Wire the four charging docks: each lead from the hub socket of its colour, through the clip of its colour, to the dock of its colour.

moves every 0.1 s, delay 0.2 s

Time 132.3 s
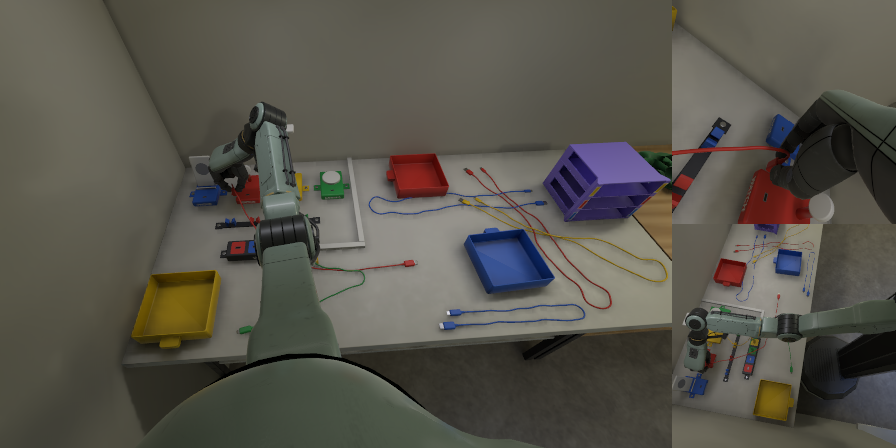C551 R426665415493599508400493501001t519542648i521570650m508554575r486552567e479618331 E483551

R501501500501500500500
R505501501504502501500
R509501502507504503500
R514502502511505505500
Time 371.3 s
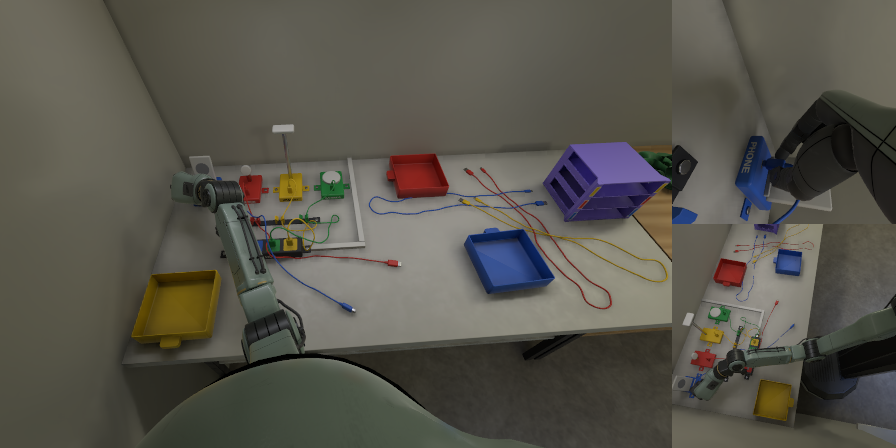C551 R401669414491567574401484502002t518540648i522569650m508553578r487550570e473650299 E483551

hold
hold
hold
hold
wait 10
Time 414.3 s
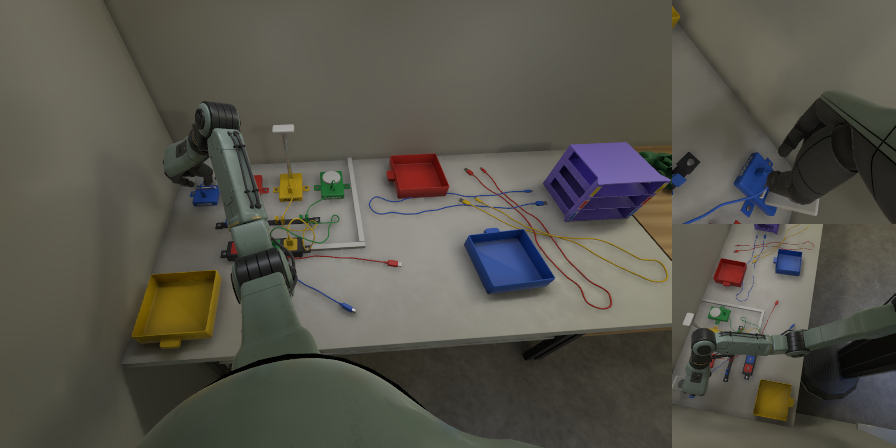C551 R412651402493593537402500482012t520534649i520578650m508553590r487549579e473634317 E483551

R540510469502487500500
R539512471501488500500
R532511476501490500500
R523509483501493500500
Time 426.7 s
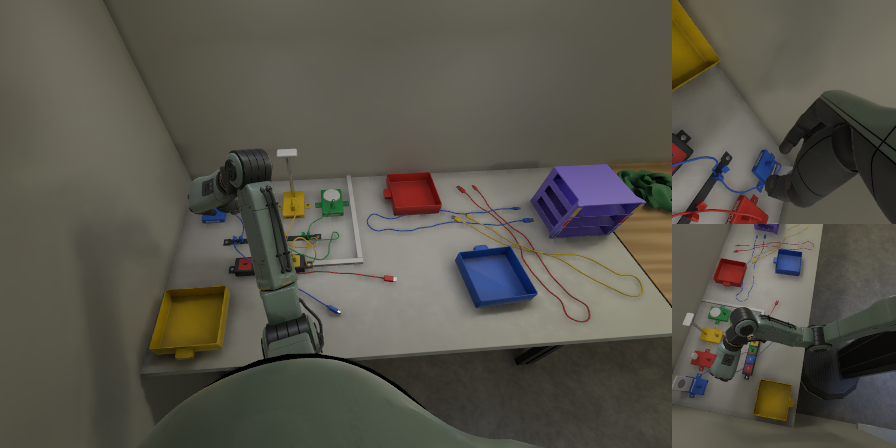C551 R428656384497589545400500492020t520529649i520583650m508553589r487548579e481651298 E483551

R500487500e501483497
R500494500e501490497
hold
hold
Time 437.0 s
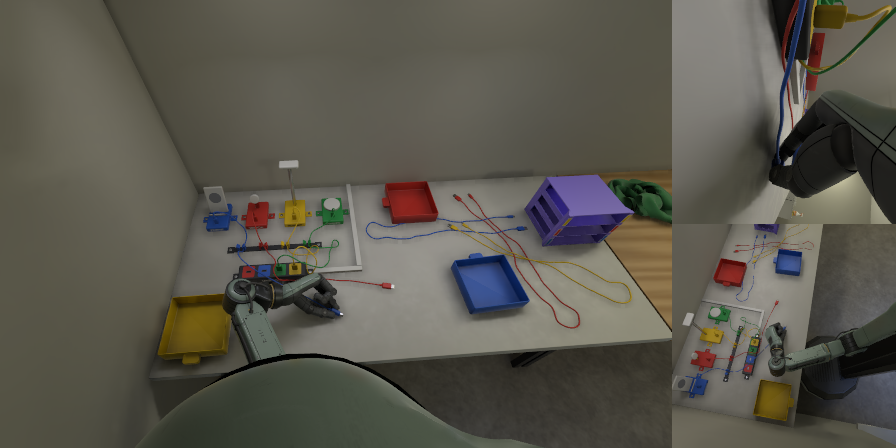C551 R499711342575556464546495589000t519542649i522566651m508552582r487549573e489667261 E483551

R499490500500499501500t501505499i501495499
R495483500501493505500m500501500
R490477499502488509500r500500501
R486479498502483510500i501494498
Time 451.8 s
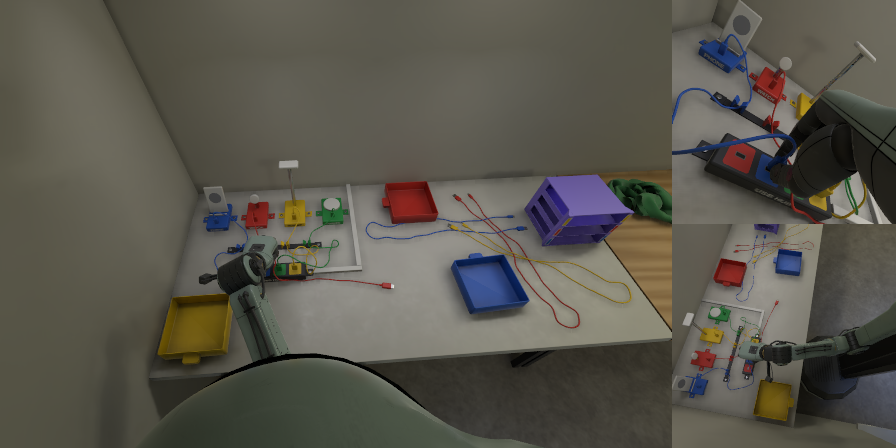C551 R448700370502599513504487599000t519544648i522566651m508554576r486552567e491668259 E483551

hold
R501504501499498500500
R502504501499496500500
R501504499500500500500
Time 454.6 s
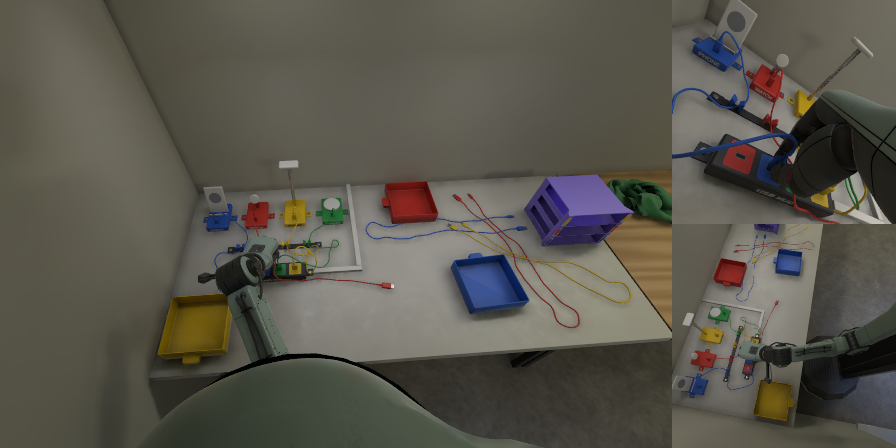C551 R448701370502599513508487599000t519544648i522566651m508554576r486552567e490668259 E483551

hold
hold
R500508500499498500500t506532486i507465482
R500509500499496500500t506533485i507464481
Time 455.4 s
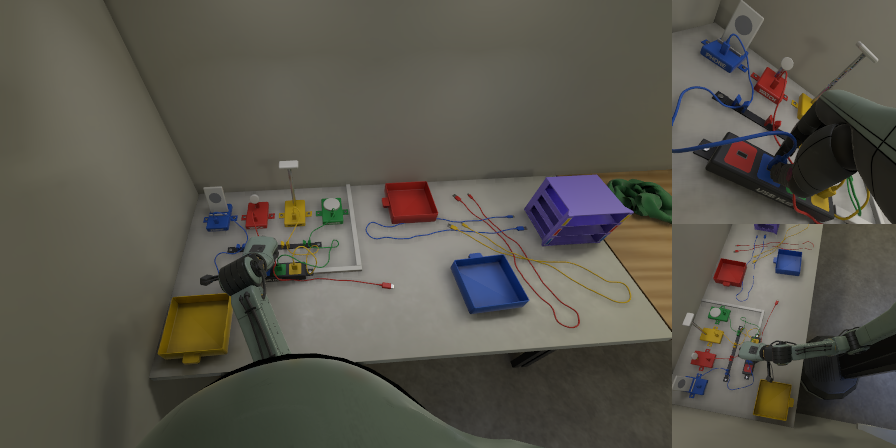C551 R448701370501599513500487599000t519545648i522566650m508554575r486552567e491668259 E483551

R501508499499505499500
R500507499500507499500
R499508499500507499500
R500508500499506500500t505534484i508462480
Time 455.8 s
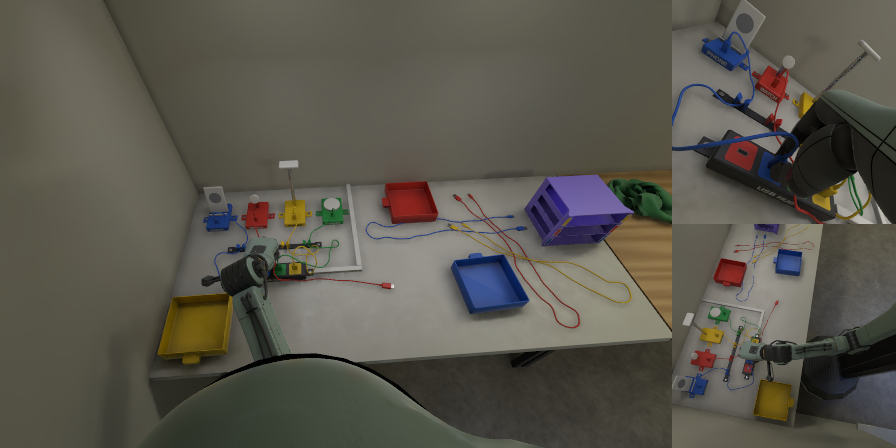C551 R448702370501599513504487599000t519545648i522566651m508554575r486552567e491668259 E483551

R501509500499501500500
R501509500499496499500
R501509499499495499500
R501510499499495499500
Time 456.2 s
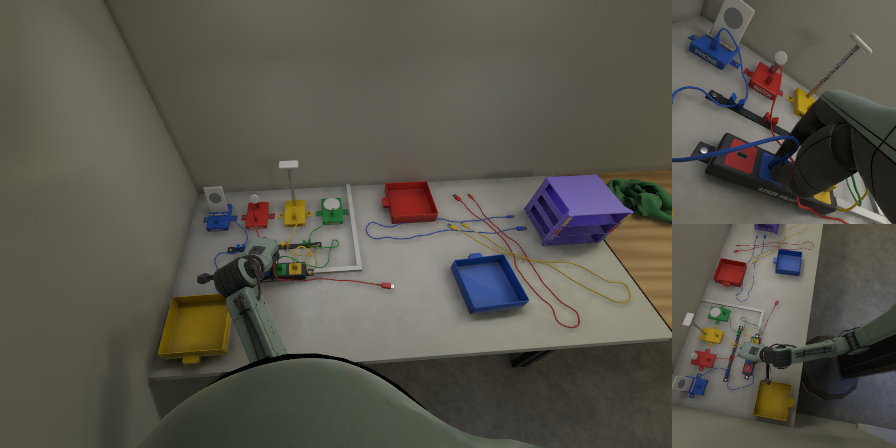C551 R448702370502599514509486599000t518545647i522566650m508554575r486552567e491668259 E483551

hold
hold
hold
R500507500t505530487i507466483m500500501r500500501
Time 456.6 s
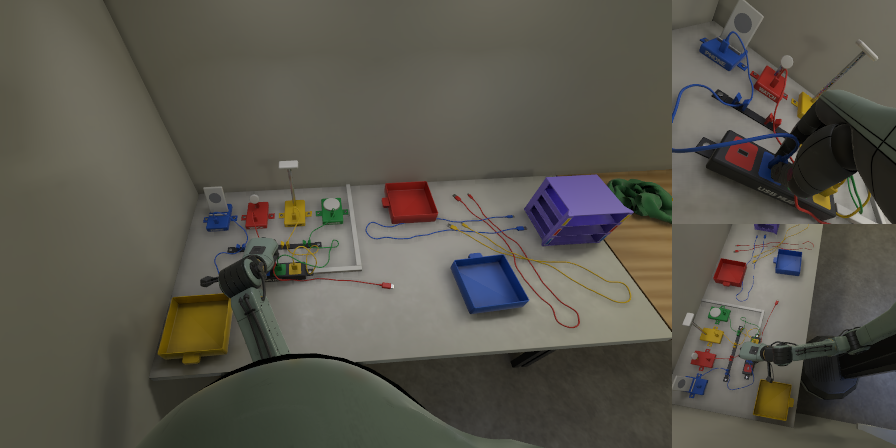C551 R448702370501599514503486599000t519545647i522566651m508554575r486552567e491668259 E483551

R500503500t503515494i503483492m500498504r500498505
R500502500t501497500i500504498m500498511r500497509
R500500500t501490501i499511499m500499507r500500508
Rt501489501i499512500m500500504r500499507
R500498501t500490501i498510501m500500503
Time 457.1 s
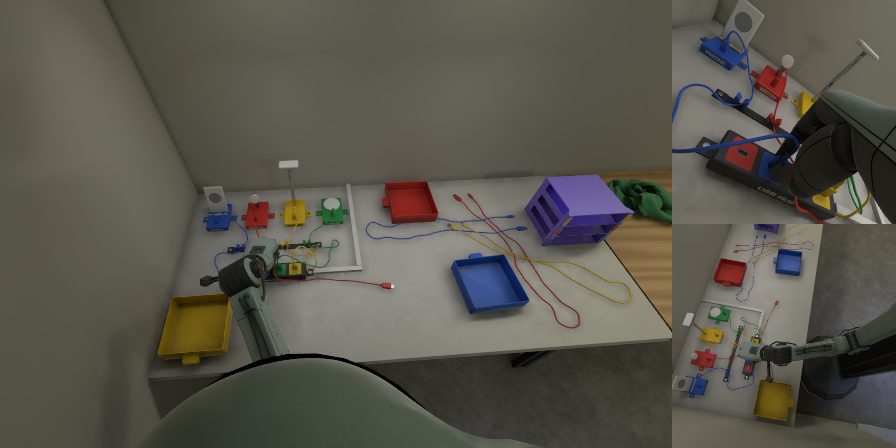C551 R449702369502599513503487599000t519543647i522569649m508552583r487549574e491668258 E483551

R500495501t500497501i499503501r500499503
R501491500i500499500
R502485500499500500500m500500503
R502481501498500499500t500501500
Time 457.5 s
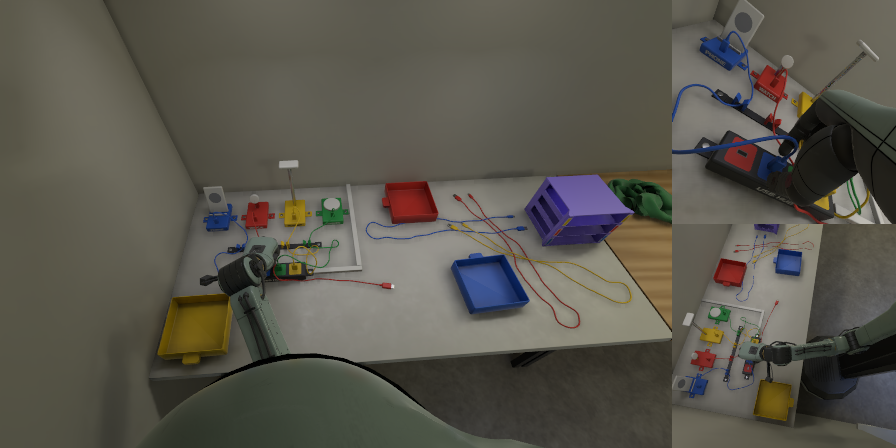C551 R449700370502599513503487599014t519533649i520580650m508552587r487549579e491668259 E483551

R502478502495499495500
R502477502492498491500
R502479501492497489500
R502481500494496487500
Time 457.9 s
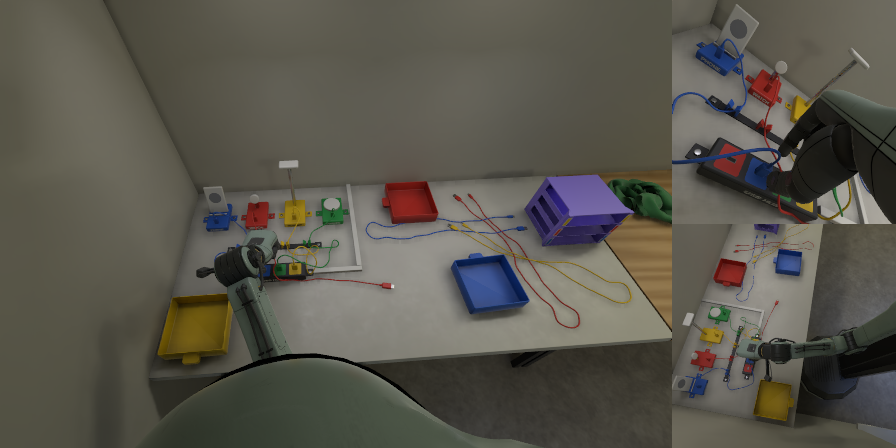C551 R450691370507599508501492600012t520534649i521578650m508552589r487549580e487666266 E483551

R503483498497494485500
R503486497499494485500
R502490497500495487500
R502494498500496491500
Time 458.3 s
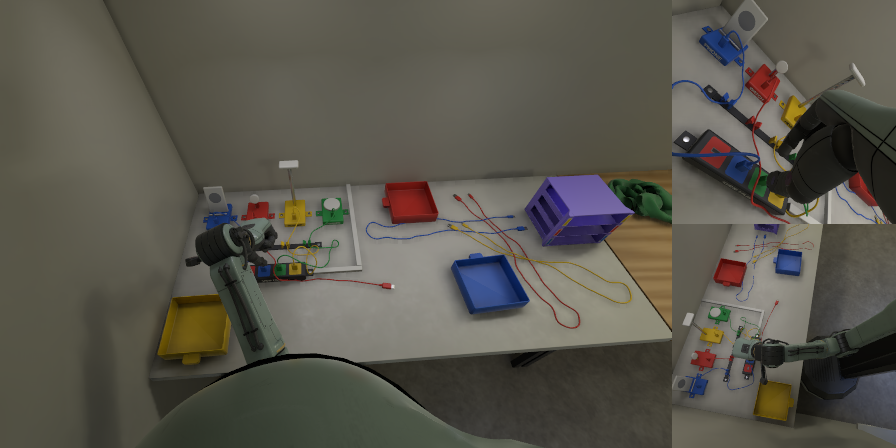C551 R452683369527596502493500600012t519534649i521578650m508552589r487549580e482664272 E483551

R501497499500498496500
hold
hold
R510500499500501499500
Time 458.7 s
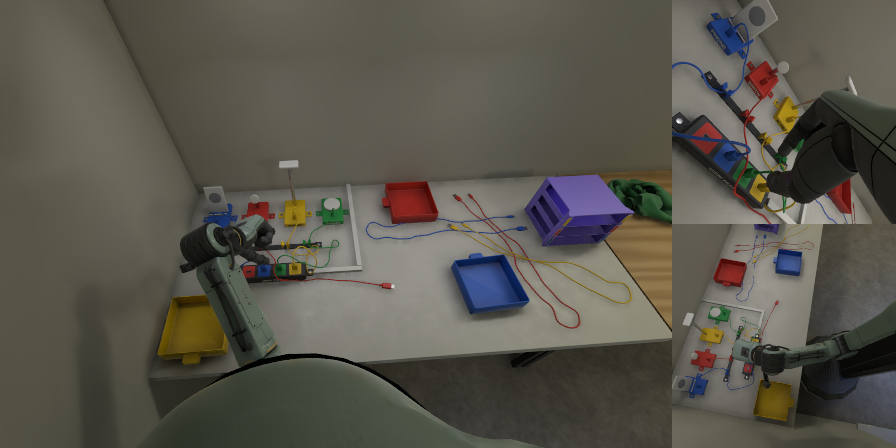C551 R453681369537593504489500599012t519534649i521578650m508552589r487549580e481664272 E483551

R522501497501502498500
R534501495501504497500
R543500493501505497500
R546501493501505497500
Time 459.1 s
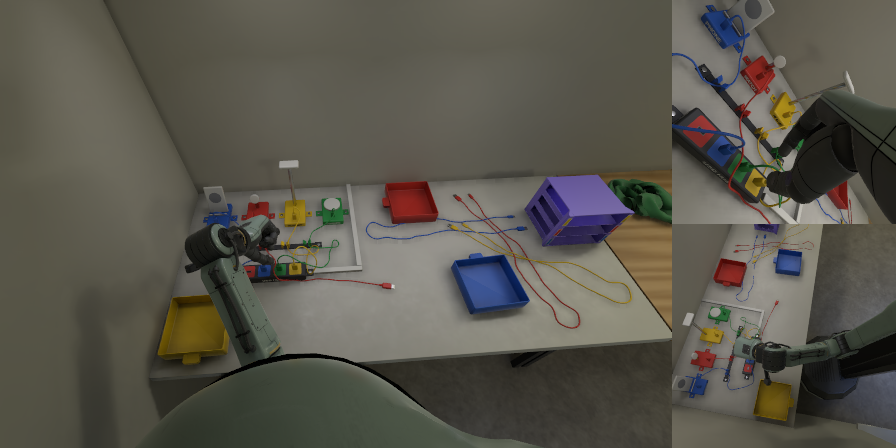C551 R460681368539592504491500600012t519534649i521578650m508552589r487549580e485665269 E483551

R547502493501505496500
R546504494501505496500
R545508494501505497500
R545510494501505497500
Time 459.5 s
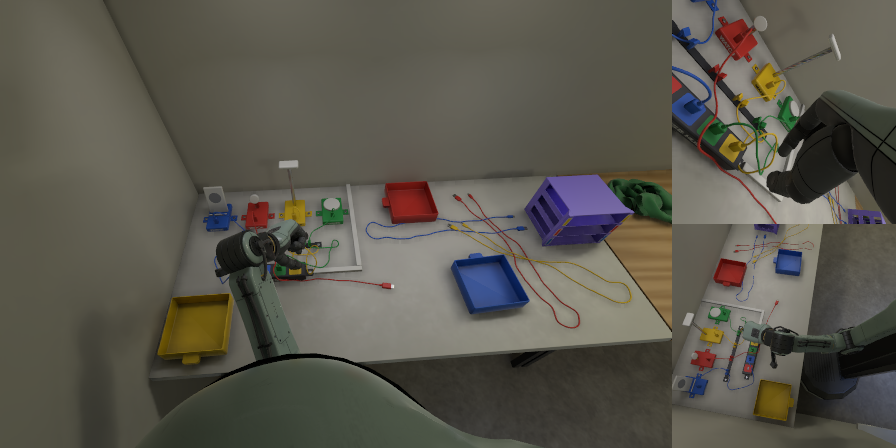C551 R481681365544590502499498600012t519534649i521578650m508552589r487549580e491667262 E483551

R546510495501504497500
R546511495500504497500
R545512494500505497500
R543514496501505498500
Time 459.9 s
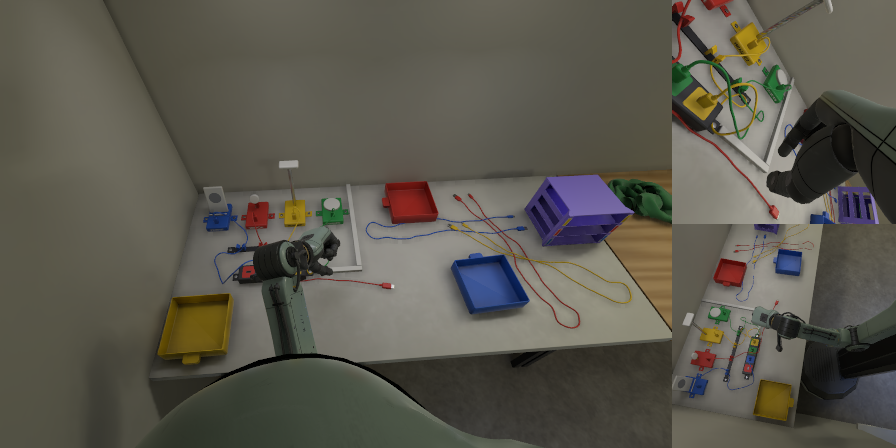C551 R502685362547588500506497600012t519534649i521578650m508552589r487549580e496669255 E483551

R543517497501504498500
R543519498500504498500
R540521499500504498500
R533518500500503498500
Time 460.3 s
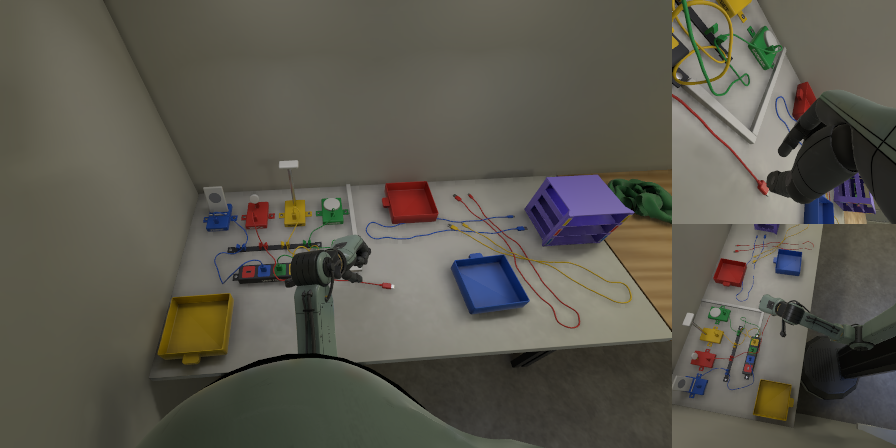C551 R522692361549587497513497599012t519534649i521578650m508552589r487549580e498669251 E483551

R523512500500503499500
R511506500
hold
hold
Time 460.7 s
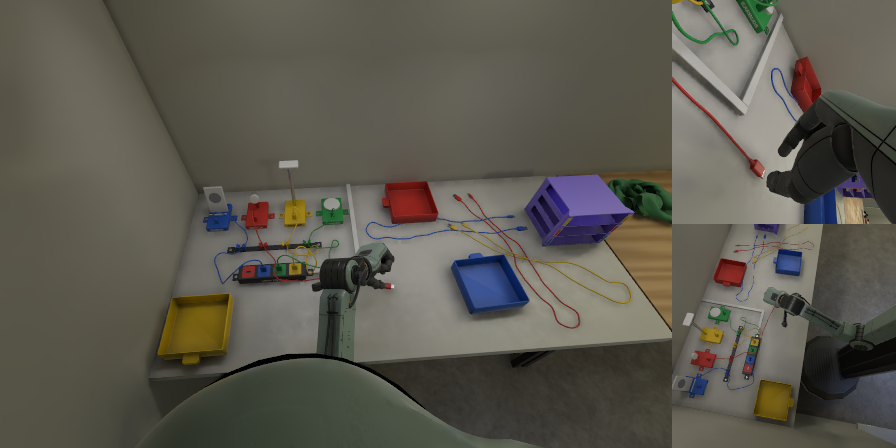C551 R535699360550587494518497598012t519534649i521578650m508552589r487549580e499669250 E483551

hold
hold
hold
hold
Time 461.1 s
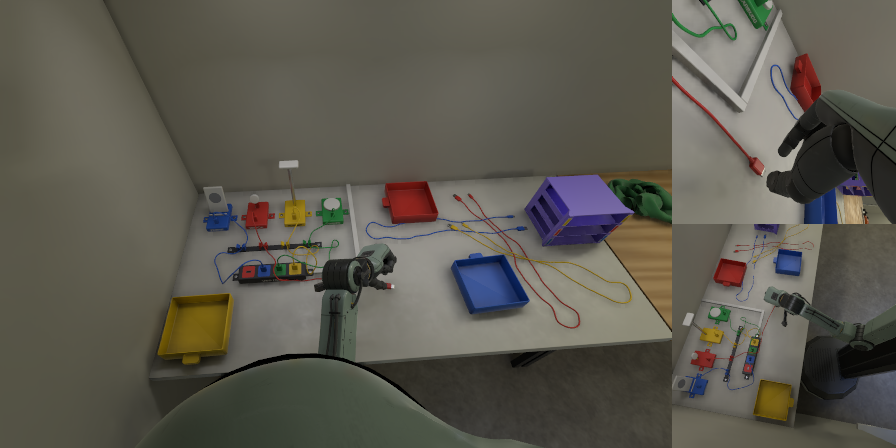C551 R535699360550586494518497598012t519534649i521578650m508552589r487549580e499669250 E483551

R500499501
hold
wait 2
R500503500500500496500
R499505500499500492500
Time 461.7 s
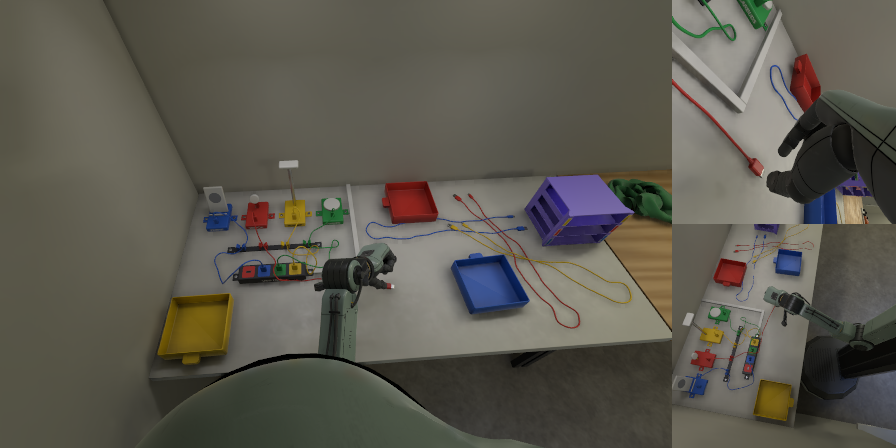C551 R535699361550586494518497598012t519534649i521578650m508552589r487549580e499669250 E483551

R499508500498500488500
R499510501498500485500
R499511501498499484500
R499511501498499484500
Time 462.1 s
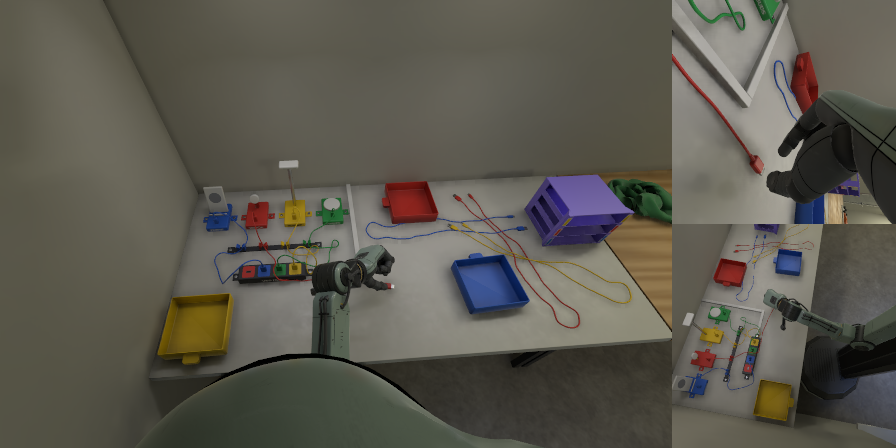C551 R535702361564576492517496598012t519534649i521578650m508552589r487549580e499669250 E483551

R499512501498500485500
R499512501498500486500
R499513501499500491500
R499514500500500496500
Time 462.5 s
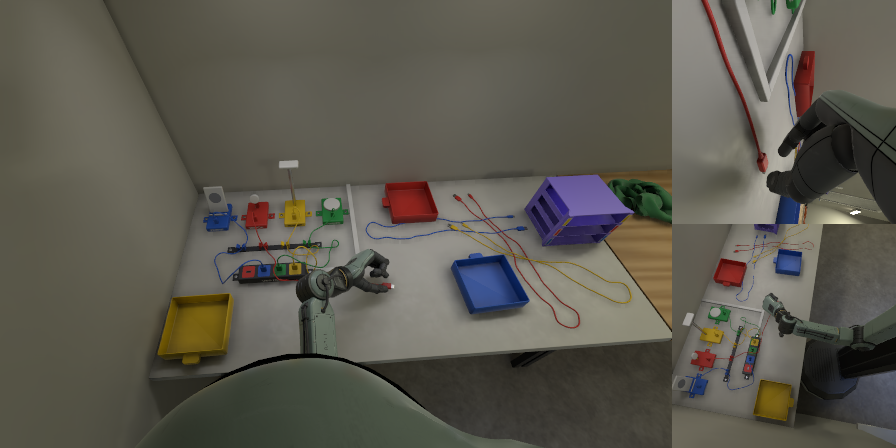C551 R536706361580559490515495599012t519534649i521578650m508552589r487549580e498669251 E483551

R500511499
R500507500
R500504500
hold
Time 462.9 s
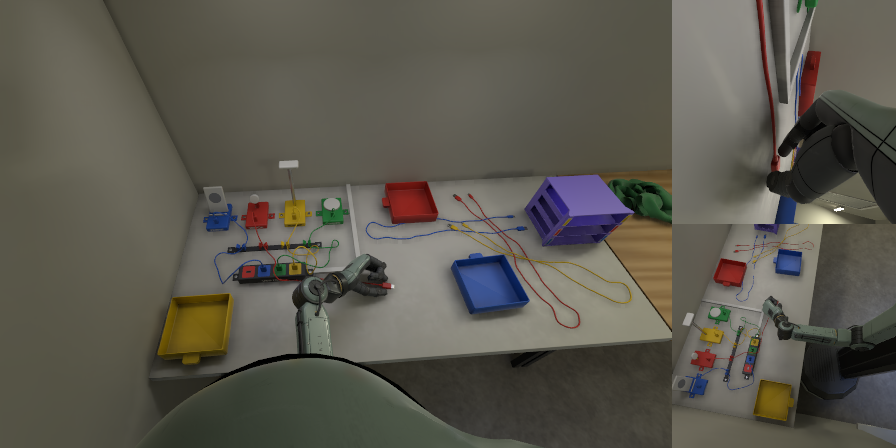C551 R535711361582556490515494599012t518534649i521578650m508552589r487549580e498669252 E483551

hold
R501501500t503501499
Rt503503500
Rt502506500i500496500
Rt502505500
Rt502506500
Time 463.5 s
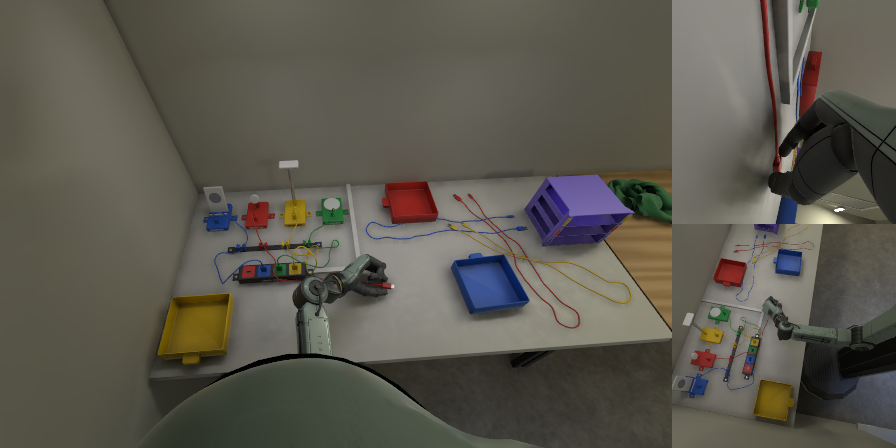C551 R535711361582556490515495599010t517536649i521577650m508552589r487549580e498669252 E483551

Rt502505500i501496500
Rt502505500i501496500
Rt502503500i501495500
Rt502505498i501495498r500500499
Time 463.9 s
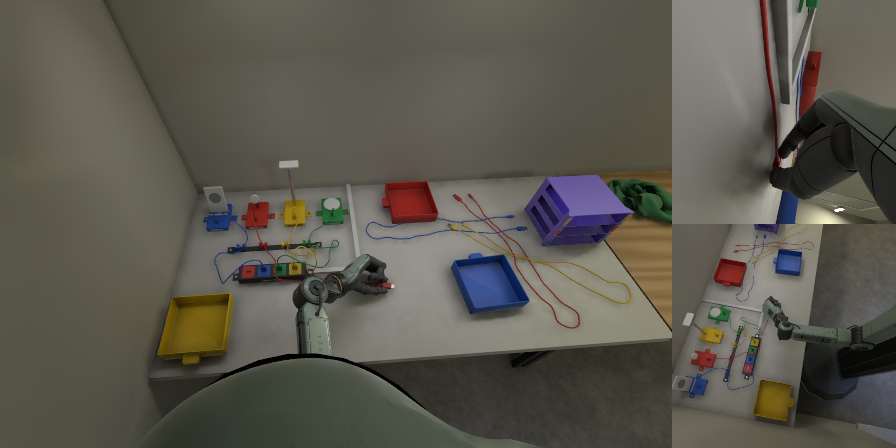C551 R535711361582556490515494599003t518541649i521574650m508552589r487549580e498669252 E483551

Rt502511496i501490496m500500497r500500496
Rt502516495i502485495m500499496
Rr500500496
Rm500500496r500500497
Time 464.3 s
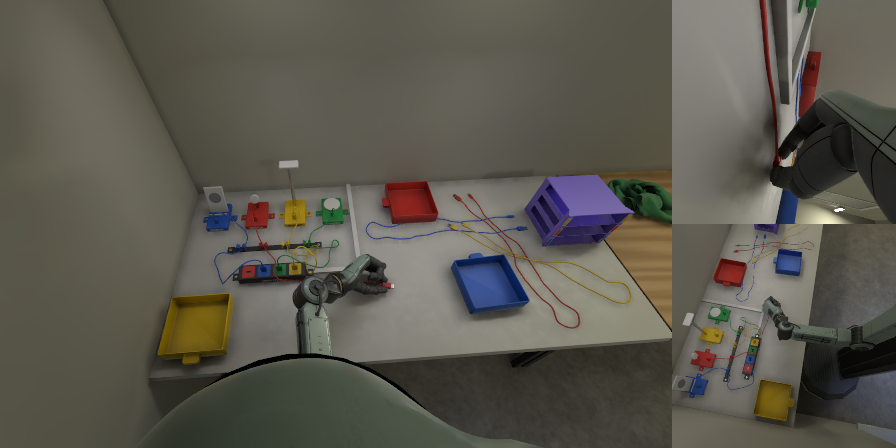C551 R535711361582556491515494599001t518542648i521573650m508552587r487549577e498669252 E483551

Rt503514496m500500496r500500497
Rm500500496r500500497
Rm500500496r500501497
R500501499
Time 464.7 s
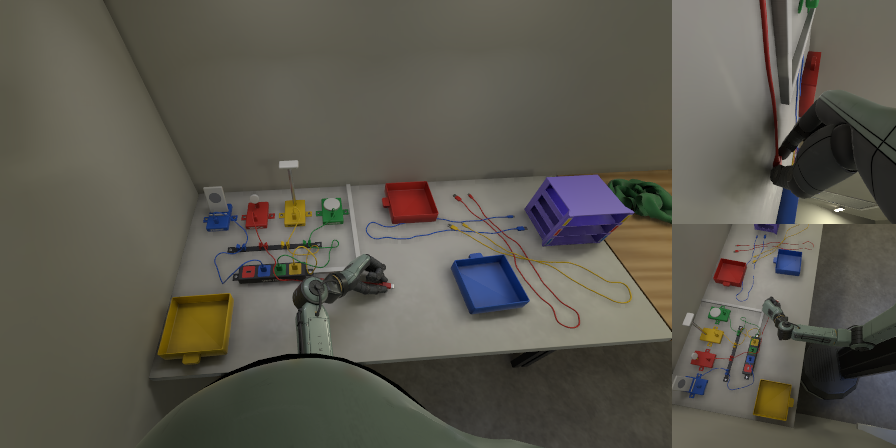C551 R535711361582556491515494599001t518542648i521573650m509552582r487549573e498669252 E483551

R500497499m500500496r500501497
R499492499500499501500
R494484499500496504500t502509497i502490497m500501497r500501497
R488477498500494506500t501505498i501494498
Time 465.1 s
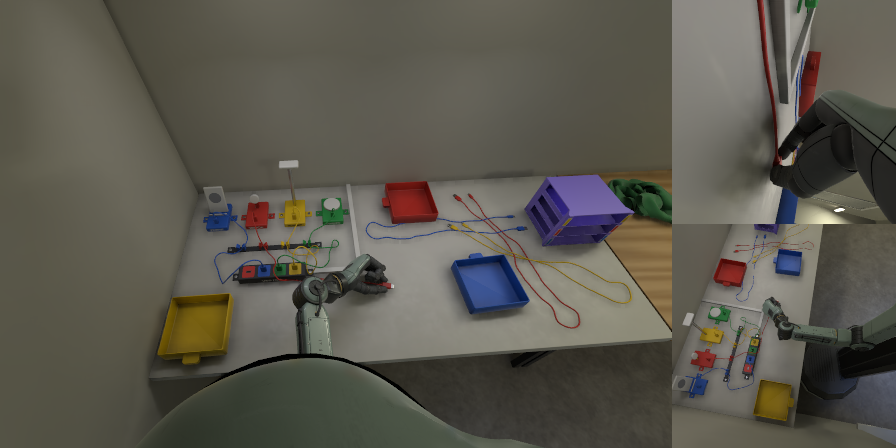C551 R535709361582556491514494599001t518542648i521573650m509552578r487550569e498669251 E483551

R480474496500490507500t501506498m500502499r500501499
R473475495500486509500t501508498i501492498
R466477495499483510500t501510497i501491497
R462481495498482510500t502512497i502489497
